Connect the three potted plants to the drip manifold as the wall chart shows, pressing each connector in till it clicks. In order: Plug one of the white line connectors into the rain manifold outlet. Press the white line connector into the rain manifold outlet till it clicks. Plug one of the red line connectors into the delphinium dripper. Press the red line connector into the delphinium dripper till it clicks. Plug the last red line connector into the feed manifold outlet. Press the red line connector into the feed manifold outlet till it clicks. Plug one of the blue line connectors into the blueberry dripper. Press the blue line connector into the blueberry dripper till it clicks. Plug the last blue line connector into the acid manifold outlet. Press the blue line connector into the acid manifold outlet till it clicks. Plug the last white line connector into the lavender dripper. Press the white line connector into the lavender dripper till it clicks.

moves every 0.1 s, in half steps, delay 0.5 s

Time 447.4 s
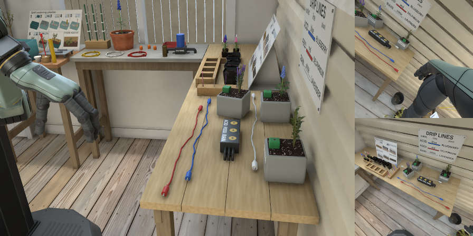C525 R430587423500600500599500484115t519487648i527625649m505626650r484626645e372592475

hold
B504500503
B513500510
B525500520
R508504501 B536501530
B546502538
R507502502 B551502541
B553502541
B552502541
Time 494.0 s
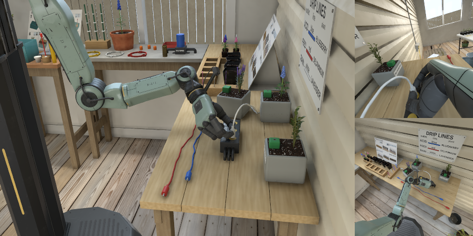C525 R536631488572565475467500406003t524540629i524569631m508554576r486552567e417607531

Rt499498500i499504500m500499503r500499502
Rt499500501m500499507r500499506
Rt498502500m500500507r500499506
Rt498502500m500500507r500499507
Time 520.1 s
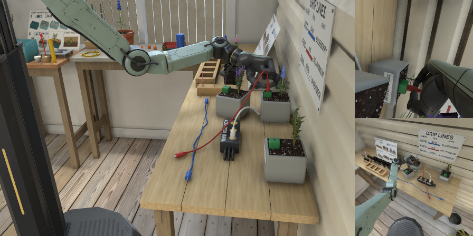C525 R577613543520547414598491517001t522541628i524568630m508554576r486552568e456585554

hold
R502520493t503520488i504480488
R502510493t503517491i504484491r500500499
R502504493t502514492i503486492
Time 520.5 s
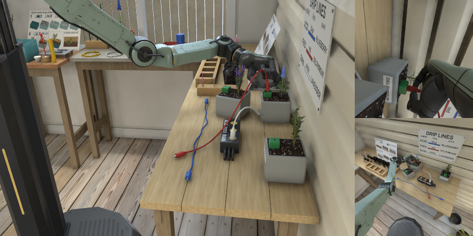C525 R577613543510548413599490505001t522541629i524568630m508554576r486552568e462578558

R502498496t501512493i502488493
R502498496t501511494i502489494
Ri502490495
Rt500510495
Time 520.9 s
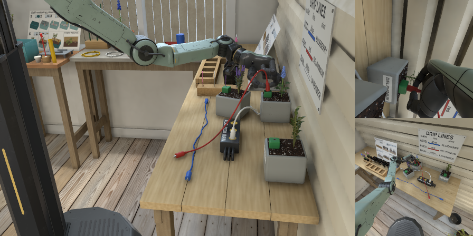C525 R577613543508547412599490504002t522540629i524568630m508554576r486552568e463577558

Ri502491495
Rt500509495
Rt500515492i503486492m500500501r500499501
R503504498t501523487i504480487
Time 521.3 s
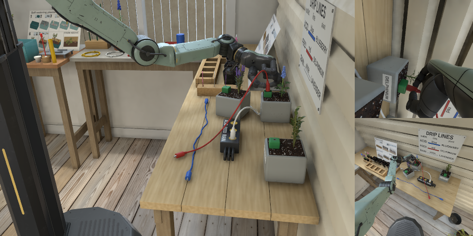C525 R577612542507547412600493504003t523539629i524568630m508554576r486552567e463577558

R503508498i504479487r500500501
R503516498t502525486i504479486m500500499
R504518495
R502520496t503524487
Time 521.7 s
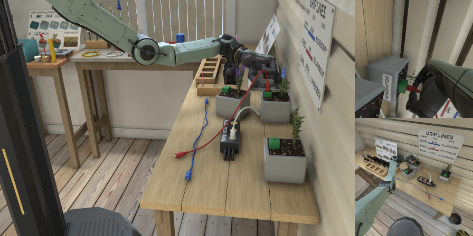C525 R577612542506547412600493503003t523539629i525568630m508554576r486552567e463576558

hold
R502522496
R502518496
R502514496
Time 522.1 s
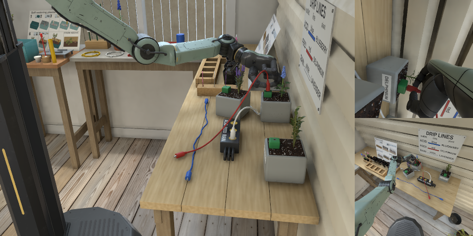C525 R577612542507547412600492503002t522540628i525567630m508554576r486552568e464576558

R502508496
R500504497
R502502499
hold
hold
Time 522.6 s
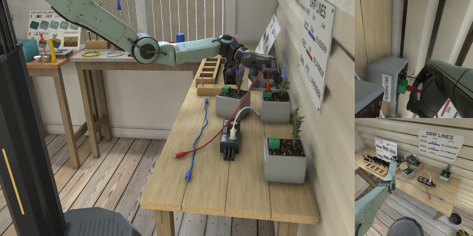C525 R577612542507547412600492503002t522540628i525567630m508554576r486552568e464575558

R502504499500494503500
R500506497500486503500
R502506499500484503500
R500506500500484503500t502518491i504483491
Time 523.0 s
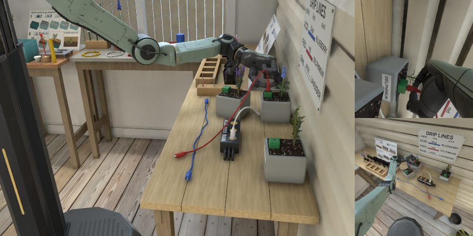C525 R577612542506547412600493503002t522540628i525567630m508554576r486552568e464576558

Rt500506497i501494497
R502504499498496501500t500499500i500499500
Ri500500499
Rt500500499i500501500
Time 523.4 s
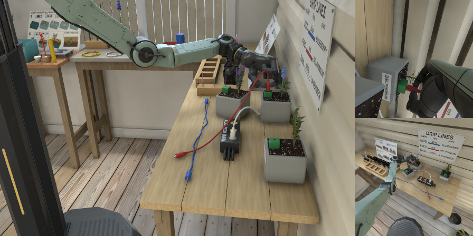C525 R578612542511547412599493508002t522540628i525568630m508554576r486552568e461579557

Rt500500499
Rt500498500i500503500
Rt500496500i500505499
Rt500496500
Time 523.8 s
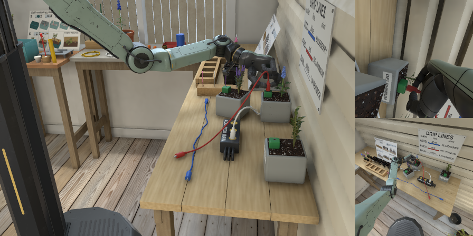C525 R578612542517547413599493516004t522538629i524568631m508554576r486552568e458583555

Rt500498500i499506500
Rt500501500
Rt500503500i499505502
hold
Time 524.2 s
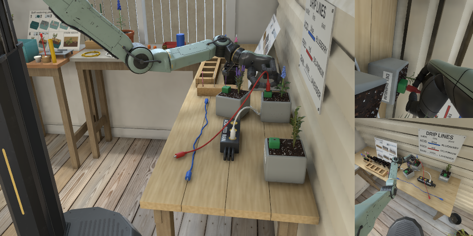C525 R578612542517547413598493516005t523537628i524569630m508554576r486552568e458583555

Ri499505503
Ri499505503
R504504502500500503500
R504502502502492506500i499505502
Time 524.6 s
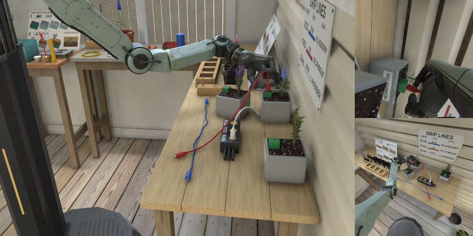C525 R577612542517547413598493516010t523534628i524571628m508554576r486552568e457583555

R505500504501484509500i499505502
R504498502503482510500
R504498502503482510500
hold
Ri499500500
